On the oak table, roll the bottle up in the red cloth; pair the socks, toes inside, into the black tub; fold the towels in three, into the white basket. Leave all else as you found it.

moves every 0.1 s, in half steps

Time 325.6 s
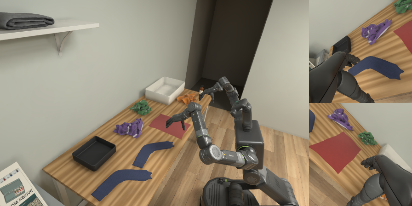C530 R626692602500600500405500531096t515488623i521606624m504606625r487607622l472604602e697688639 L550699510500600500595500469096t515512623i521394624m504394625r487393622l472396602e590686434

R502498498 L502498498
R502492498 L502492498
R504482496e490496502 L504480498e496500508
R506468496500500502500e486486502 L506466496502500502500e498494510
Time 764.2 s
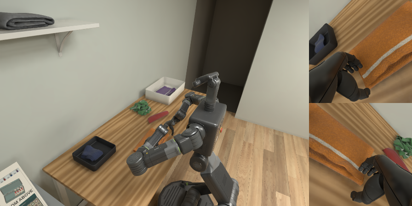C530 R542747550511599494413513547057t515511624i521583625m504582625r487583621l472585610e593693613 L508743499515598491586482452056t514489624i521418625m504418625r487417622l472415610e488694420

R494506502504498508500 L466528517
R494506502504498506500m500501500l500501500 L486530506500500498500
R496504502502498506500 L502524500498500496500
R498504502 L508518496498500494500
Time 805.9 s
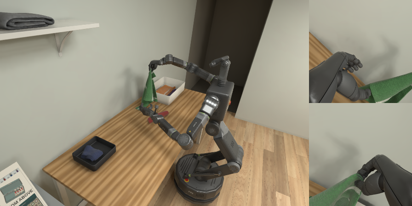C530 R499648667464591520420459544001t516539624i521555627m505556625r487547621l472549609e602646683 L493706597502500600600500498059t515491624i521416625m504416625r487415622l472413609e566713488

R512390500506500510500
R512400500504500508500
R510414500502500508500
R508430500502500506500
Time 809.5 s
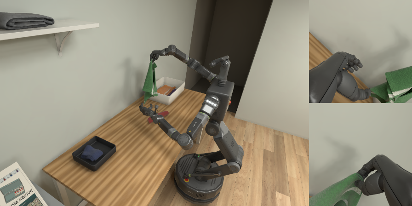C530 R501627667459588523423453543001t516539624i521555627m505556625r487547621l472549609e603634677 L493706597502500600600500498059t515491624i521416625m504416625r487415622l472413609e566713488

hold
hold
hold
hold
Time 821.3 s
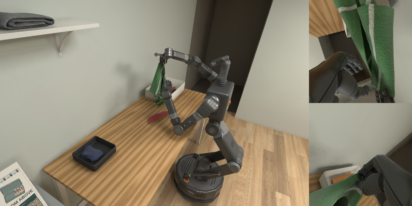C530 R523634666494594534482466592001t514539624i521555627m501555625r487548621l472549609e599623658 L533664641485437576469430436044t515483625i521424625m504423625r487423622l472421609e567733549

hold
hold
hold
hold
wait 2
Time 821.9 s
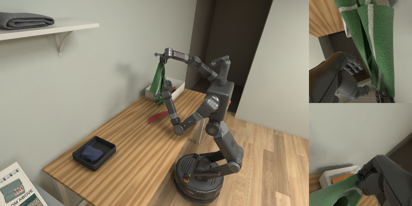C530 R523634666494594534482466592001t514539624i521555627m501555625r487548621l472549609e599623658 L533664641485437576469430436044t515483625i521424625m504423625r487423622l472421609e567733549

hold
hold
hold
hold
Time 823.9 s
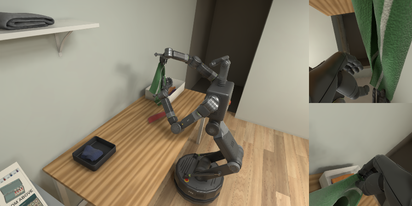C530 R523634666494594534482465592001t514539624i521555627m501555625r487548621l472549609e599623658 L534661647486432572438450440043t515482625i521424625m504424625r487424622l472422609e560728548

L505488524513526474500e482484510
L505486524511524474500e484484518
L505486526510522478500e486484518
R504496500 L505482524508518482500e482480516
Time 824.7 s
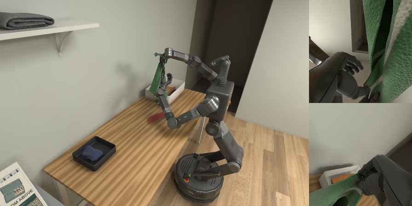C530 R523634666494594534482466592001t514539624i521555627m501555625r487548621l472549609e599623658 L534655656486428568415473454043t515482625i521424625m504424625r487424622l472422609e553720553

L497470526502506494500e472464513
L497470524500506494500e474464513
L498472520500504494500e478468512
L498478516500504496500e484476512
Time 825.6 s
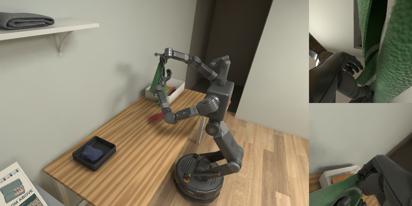C530 R523634666494594534482466592001t514539624i521555627m501555625r487548621l472549609e599623658 L532648662486428568412478458043t515482625i521424625m504424625r487424622l472422609e547711556

hold
Lt500494500i500506500m500506500r500506500l500505500
Lt500489500i500511500m500511500r500511500l500511500
Lt500488500i500512500m500512500r500512500l500511500
Lt500488500i500512500m500512500r500512500l501512500
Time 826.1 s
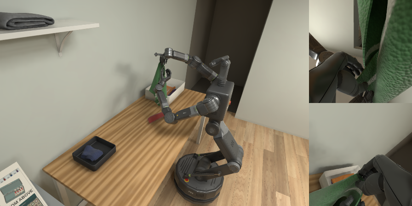C530 R523634666494594534482466592001t514539624i521555627m501555625r487548621l472549609e599623658 L532648662486428568412478458021t515472625i521435626m504435625r487435622l472432609e547711556

Lt500496499i500503499m500501499r500507500l501507500
Lt502482494i500510497m500505498r500505500l500505500
Lt500497500i500502500m500503500
Lt501491498i500505499m500504500r500504500l500504500
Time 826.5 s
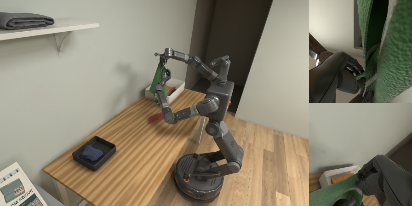C530 R523634666494594534482466592001t514539624i521555627m501555625r487548621l472549609e599623658 L532648662486428568412478458005t516461623i521442625m504441625r487441622l472439609e547711556

Lt502481492i499511496m500506498
Lt504467481i499520491m500510495r500505500l500505500
Lt505467480i499521491m500510496
Lt505468481
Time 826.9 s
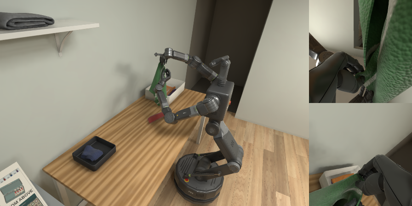C530 R523634666494594534482466592001t514539624i521555627m501555625r487548621l472549609e599623658 L532648662486428568412478458000t515456621i521443625m503445623r487446622l472444610e547711556

Li498521490m501508497l500501500
Lt506468481i499523490m501509497r500502500l500502500
hold
Li500524489l501502500
Lt506467480i499524489m501510496r500502500l501502500
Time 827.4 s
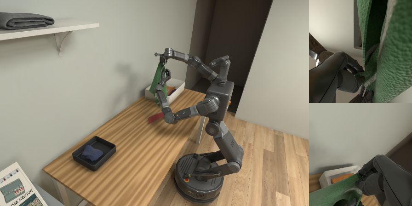C530 R523634666494594534482466592001t514539624i521555627m501555625r487548621l472549609e599623658 L532648662486428568412478458000t514456621i521443625m503445624r487448622l472446610e547711556

hold
hold
Lt506466479i498525488m501510495
hold
Ll500501500
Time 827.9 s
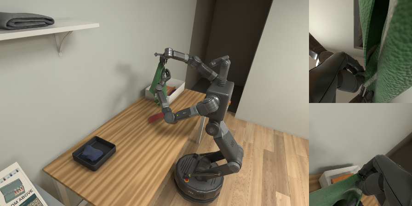C530 R523634666494594534482466592001t514539624i521555627m501555625r487548621l472549609e599623658 L532648662486428568412478458000t515456621i522444625m503445624r487450622l473447610e547711556

hold
Lr500501500
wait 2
R496490504502492502500 L494490506500496500500
R486482510504482502500 L484482512500492500500
R476474517504472504500 L472472519500488500500
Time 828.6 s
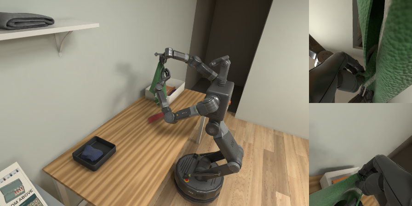C530 R522633667491593535478464591001t514539624i521555627m501555625r487548621l472549609e600622659 L531647663484428568413478456000t515456621i523444625m503445624r487450622l473448610e547710557

R472470521506466504500 L466468521500486500500
R469466523508462504500 L463464523500484500500
R467466523508460504500 L463464523500484500500
R469468523506462504500 L467464523500484500500t506467480
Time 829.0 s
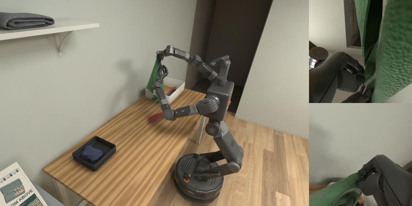C530 R515627671481592535458460581001t514539624i521555627m501555625r487547621l472549609e603621664 L523641667478428566417478448000t515456621i523444625m503445624r487450622l473448610e544705561

R472472519506466504500 L468468519500486500500e486468512
R480476516506474504500 L476476515500488500500e486470506
R486484508504482504500t507540477 L484482508500492500500m502511495e488476500
R494490504t505532484i498478490m503490495r500503501l500503500 L492488504
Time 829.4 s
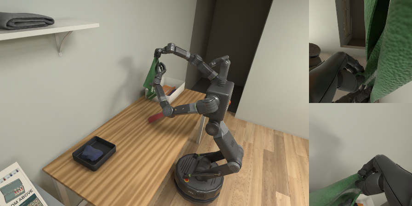C530 R510623675473590534444456571001t515540624i521555627m501555625r487547621l472549609e604622668 L517636671473428564422478442000t515455621i523444625m504445624r487450622l473448610e542700562

Rt502513495i500492496m503497498r500508501l500506500 L498494500m501511495
Rt500498500i500501498m502502499r500508500l500509500
Rt499496501i498502499m502502500r500509500l501507500 Lt506467479
Ri498501499r500506500l500506500
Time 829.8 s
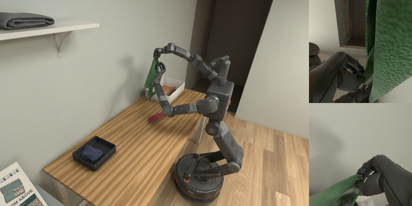C530 R509623675472590534444456570006t515537624i522558626m504558625r487555621l472557609e605622668 L517636671472428564422478441000t515455621i523444626m503445624r487450622l473448610e542699563

Rt500495501i499502499m501502500r500505500l500505500
Rt500495500i500503499m500503500r500505500l500506500
Rt500497500l500504500
Ri500502501
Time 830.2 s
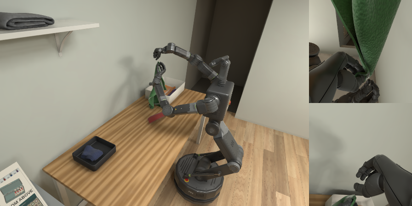C530 R509623675472590534444456570014t515532625i521561625m504561625r487561621l472563609e605622668 L517636671472428564422478441000t515455621i523444626m503445624r487450622l473448610e542699562

Rt500499500i500503501m500502500r500502500l500502500
Rt500497500i500503501m500503500r500503500l500504500
Rm500503500l500503500
hold
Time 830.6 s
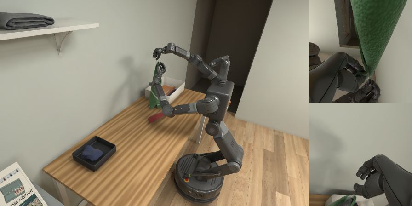C530 R509623675472590534444456570019t514529625i521564626m504564626r487564621l472567609e605622668 L517636671472428564422478441000t515455621i523444626m503445624r487450622l473448610e542699563

hold
hold
Rt501499500i500502500m500501500r500501500l500501500
Rt501497500i500504500m500504500r500504500l500504500
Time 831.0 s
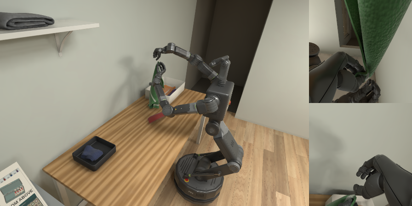C530 R509623675472590534444456570021t515529625i521564626m504564626r487565621l472567609e605622668 L517636671472428564422478441000t515455621i523444626m503445624r487450622l473448610e542699563

hold
hold
hold
hold
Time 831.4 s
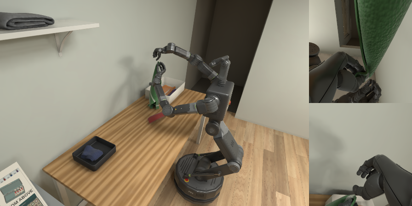C530 R509623675472590534444456570028t515526625i521568626m504568626r487569621l472571609e605622668 L517636671472428564422478441000t515455621i523444626m503445624r487450622l473448610e542699563

Rt500499500i500501500m500501500r500501500l500501500
Rt500497500i500503500m500503500r500503500l500503500
hold
Rt500497500
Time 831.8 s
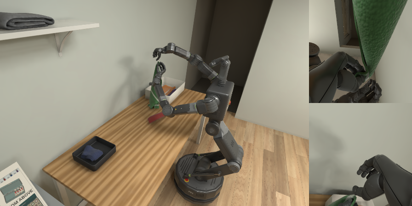C530 R509623675472590534444456570032t515524625i521570626m504571626r487571621l472573609e605622668 L517636671472428564422478441000t515455621i523444626m503445624r487450622l473448610e542699563

hold
hold
hold
hold
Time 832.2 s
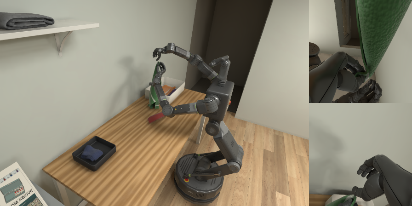C530 R509623675472590534444456570034t515522625i521571626m504571626r487572621l472573609e605622668 L517636671472428564422478441000t515455621i523444626m503445624r487450622l473448610e542699563

R504496500500498500500t500499500i500502500m500501500r500501500l500502500 L504498500500498502500
R508492508500496500500t500498500m500502500r500502500 L502496500500498506500
R512486520500492498500t500499500m500501500r500501500 L502494498500496514500
R519478536498486498500t500497500i500502500m500503500r500503500l500502500 L500490498499494526500
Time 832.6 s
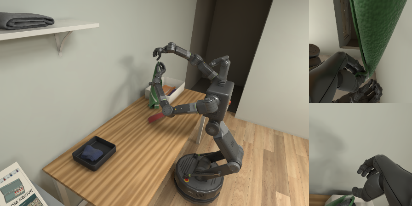C530 R510622676472590534442456569037t515521625i521573626m504573626r487573621l472575609e606622670 L517636671474427563424475440000t515455621i523444626m503445624r487450622l473448610e542699563

R523474549496482498500t500499500m500501500r500501500 L500490498499490534500
R527474555496480498500t500496500i500503500m500503500r500504500l500503500e537498549 L498488498499490540500
R529482555498478496500t500499500i500501500m500501500r500501500l500501500 L498488498499490540500
R531490551498478496500t500497500i500502500m500503500r500503500l501503500 L496484498499490540500
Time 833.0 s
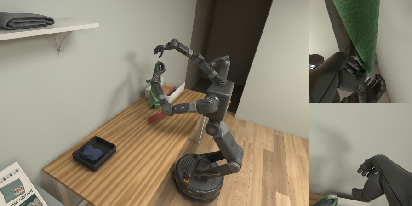C530 R514618686470591528433459561042t515518625i521575626m504575626r487576622l472578609e612621679 L517634670488423562436458436000t515455621i523444626m503445624r487450622l473448610e540695563

R531502547498478496500t500499500m500501500r500501500l501501500 L498486496499490536500
R533514547498478498500t500498500i500502500m500502500r500502500l500502500 L498484496499490536500
R535520547496478496500l500501500 L498484494499490536500
R537526547496478496500t500498500 L498482494499490538500
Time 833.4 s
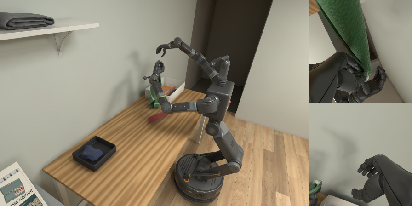C530 R520620695468592522423461551045t515517625i521577626m504577626r487578621l472579609e620626690 L516631670503422563452444433000t515455621i523444626m503445624r487450622l473448610e538691563

R537528541496480496500i500501500m500501500l500501500 L498484494499490538500
R533530535498484496500r500501500l500501500 L496484494499490538500
R529526529498488494500e531518529 L496486494499490536500
R523526524496494494500 L496488492499490536500
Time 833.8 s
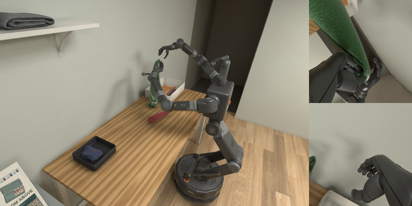C530 R526626703469594516417465543047t515516625i521578626m504578626r487578621l472580609e627631699 L516629670518425564472434430000t515455621i523444626m503445624r487450622l473448610e537686562

R520522520494500496500i500501500m500501500l500501500 L496488492499492536500
R518522516490504496500 L496488492499492536500
R518522514488506498500 L496488492499492536500
R518524516486508498500 L496490492497492536500
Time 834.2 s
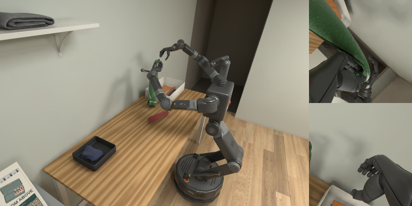C530 R530631706471595511417469546048t515516625i521578626m504579626r487579621l472581609e630634702 L515628669532432566493429430000t515455621i523444626m503445624r487450622l473448610e536682562

R518524514484508500500t500499500r501501500 L496488492497494536500
R518522512482508500500 L496488492499494536500
R516522512480508502500r500501500 L496490492499494536500
R516524510480510502500 L496488492499494534500
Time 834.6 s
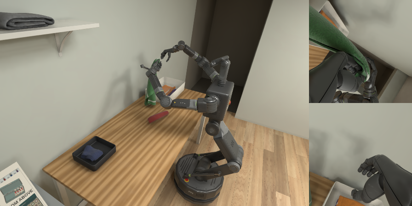C530 R533635709471596502420475554049t514515625i521578626m504579626r488579621l472581609e633637705 L515627668544442568513429431000t515455621i523444626m503445624r487450622l473448610e535678561

R514522510480510502500 L496490492499494532500e494474492
R510512504 L498492494498496522500e496480492
R506504500494502500500 L500496494
hold
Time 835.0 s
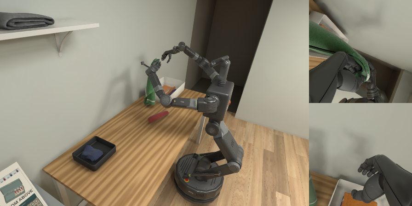C530 R535639711470595494422479559049t514515625i521578626m504579626r487580621l472581609e635640707 L514626667551450570525431432000t515455621i523444626m503445624r487450622l473448610e534674560

L502496496
hold
hold
hold
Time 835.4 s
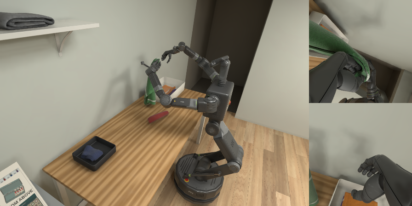C530 R535639710470595494422479559049t514515625i521578626m504579626r487580621l472581609e635640707 L514626667550450570525431432000t515455621i523444626m503445624r487450622l473448610e534674560

R500498494 L502496494
R498498492
hold
hold
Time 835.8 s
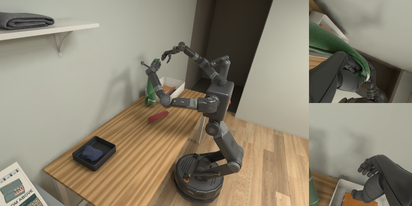C530 R534639710470595494422479559049t514515625i521578626m504579626r487580621l472581609e635640707 L514626667550450570525431432000t515455621i523444626m503445624r487450622l473448610e534674560

R502496498 L502498496
hold
hold
R506508500492502502500 L500494494500498514500
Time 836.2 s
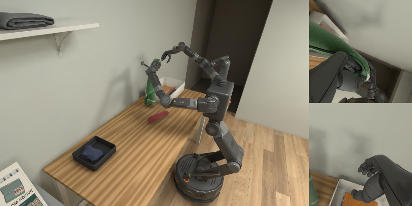C530 R534639710470595494422479559049t514515625i521578626m504579626r487580621l472581609e635640707 L514626667550450570525431432000t515455621i523444626m503445624r487450622l473448610e534675559

R510518504484504502500 L498490492499496526500
R514526506480506504500 L496488490497494534500
R516524504480504506500 L496488492497494536500
R514526502482502506500 L496488490497494536500
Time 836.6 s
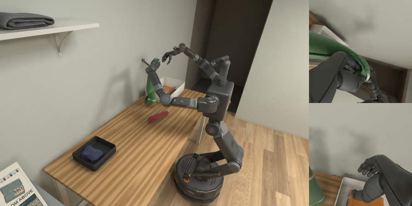C530 R536643711467593484424484564049t514515625i521578626m504579626r487580621l472581609e638644709 L514625666557461572540436434000t515455621i523444626m503445624r487450622l473448610e533671559

R512526502482500506500 L496488490497496536500
R512528500480498506500 L494488488495496534500
R512528500480496508500 L494488488497496534500
R514528500480496508500e526524513 L494488488497494534500
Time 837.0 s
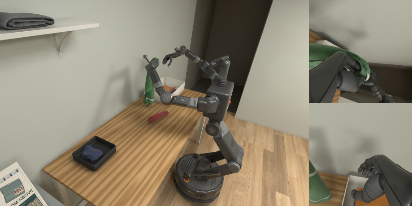C530 R538649711463589472425489565049t514515625i521578626m504579626r487580621l472581609e643650712 L512624665562477575556445437000t515454621i523444626m503445624r487450622l473448610e533667558

R512528500480496508500 L496488490497494534500
R514528502480496508500 L494488488495496534500
R512528500478494510500 L494486486495496534500
R512532498480494510500 L494488486495496534500
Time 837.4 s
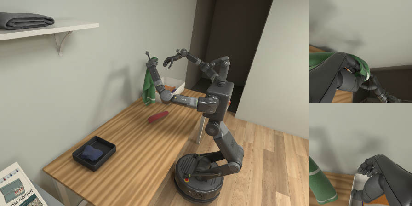C530 R540654711459582460423493564049t514515625i521578626m504579626r487580621l472581609e649655715 L511623663563493577568458440000t515454621i523444626m503445624r487450622l473448610e532663557

R512532498480496510500 L494488486495494534500
R512530498480496510500 L494486486495496534500e500470492
R512528496478496510500 L494486486495496534500
R512528496480498510500 L494486486495496534500
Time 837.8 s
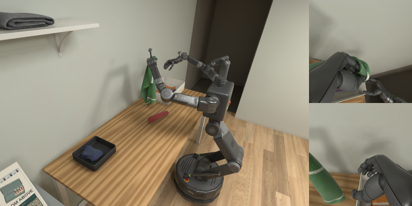C530 R542660711455572448422496562049t514515625i521578626m504579626r487580621l472581609e655661716 L509621661561510579578472444000t515454621i523444626m503445624r487450622l473448610e532658555

R512532496480500510500 L492490486493494536500m501511495
R510528494480502510500 L492486486491494536500
R510528492480504510500 L492484484491496536500
R510530488480504512500 L492484482491496538500t505467480l500501500
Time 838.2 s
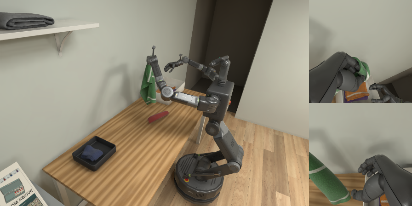C530 R543665710450563440422498563049t514515625i521578626m504579626r487580621l472581609e660667717 L508620660554526580584487447000t515454621i523444626m503446624r487450622l473448610e532654554

R510530486480506512500 L490486482491496538500m502511495
R510530484480506512500 L490484482489496540500i497525488r500501500
R508528482480506514500 L492484482489496540500
R508530482480508514500 L490484480489494540500
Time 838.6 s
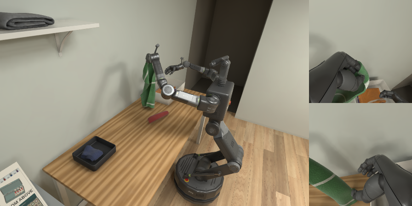C530 R545672707442549435425500566049t514515625i521578626m504579626r487580621l472581609e667671717 L505618657542546578586508450000t515453621i521443626m503446625r487451622l473449610e533649552

R506528480480508514500 L492484480489494538500i498527487
R506526480482508512500 L490484480489494536500t506468479
R506526478484508512500 L492484482487494536500
R506524480486508512500 L492486482487494536500
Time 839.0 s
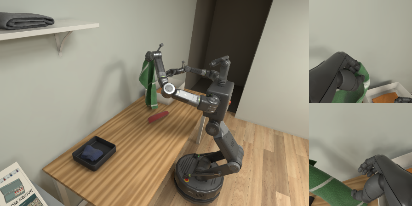C530 R545677704435535433429502570049t514515625i521578626m504579626r487580621l472581609e672674716 L502616654525561575584525452000t515453621i521443626m503446625r487451622l473449610e533646550

R504522482486508512500 L494486482489492536500
R504518482488508510500 L494488482489492534500
R504516480488508510500 L492488484489492532500e504478486
R504514480490508510500 L492488484485492532500
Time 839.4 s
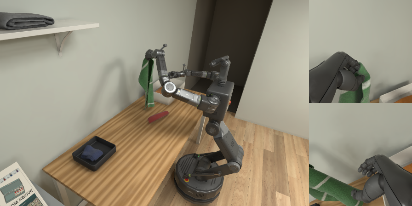C530 R546681701429524434433503574049t514515625i521578626m504579626r487580621l472581609e675676716 L500615651507570571579540453000t515453621i521443626m503446625r487451622l473449610e534642547

R504514478490508512500 L494488482485492532500
R501514476492508512500 L496490482483492532500
R501514476492508512500 L494490482483492532500
R501512476494508512500e500560486 L494490484483492532500
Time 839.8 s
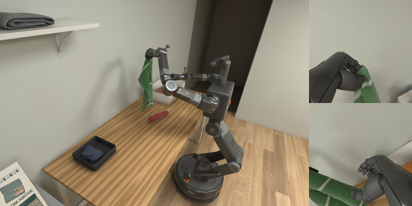C530 R546683697424515437436502577049t514515625i521578626m504579626r487580621l472581609e676684714 L497613648487577562572551452000t515453621i521443626m503446625r487451622l473449610e535638545

R502510478494510512500 L494490484483492530500
R502510478494510510500 L496490484485492530500
R502508482494510510500 L496490484485492528500
R502508482494508510500 L496494486487492526500
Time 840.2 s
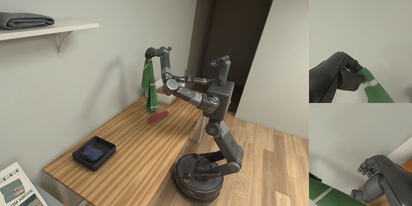C530 R546685694419507441441501581049t514515625i521578626m504579626r487580621l472581609e675696710 L495612645468579553563559450000t515453621i521443626m503446625r487451622l473449610e536636544

R502508484496508510500 L496494486487494524500
R502506486496506508500 L496496488488496520500
R502506488496506506500 L498494490492496516500
L500496492496498510500
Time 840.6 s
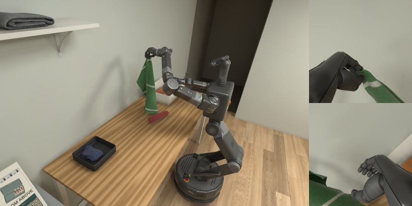C530 R546687692417501445445500584049t514515625i521578626m504579626r487580621l472581609e675706706 L494612643455577545556564447000t515453621i521443626m503446625r487451622l473449610e536634543

hold
hold
L500498498500500500500
hold
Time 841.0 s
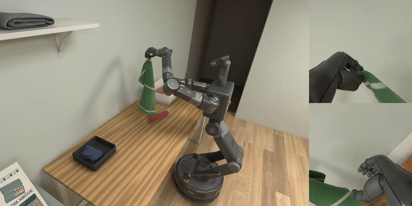C530 R546687692416500445445500584049t514515625i521578626m504579626r487580621l472581609e674708705 L493611643454577545555564447000t515453621i521443626m503446625r487451622l473449610e536634543

L502496498
hold
hold
hold
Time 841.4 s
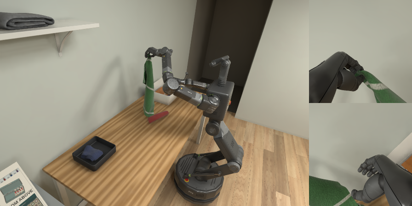C530 R546687692416500445445500584049t514515625i521578626m504579626r487580621l472581609e674708705 L493611643454577545555564447000t515453621i521443626m503446625r487451622l473449610e536634543

hold
hold
hold
hold
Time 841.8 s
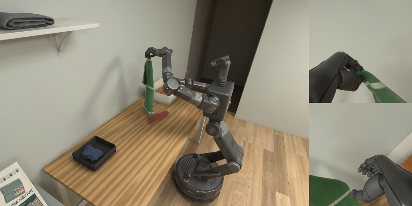C530 R546687692416500445445500584049t514515625i521578626m504579626r487580621l472581609e674708705 L493611643454577545555564447000t515453621i521443626m503446625r487451622l473449610e536634543

hold
hold
hold
hold
